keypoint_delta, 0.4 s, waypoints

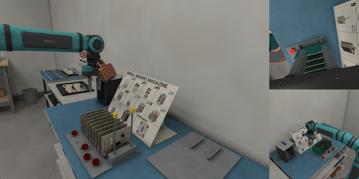R -200 257 764, -1 100 1, 83 0 56, 37. Base. Camera 463, 1 32 95, 100 -4 0

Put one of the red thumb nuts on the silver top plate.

R489530371493500540511500456
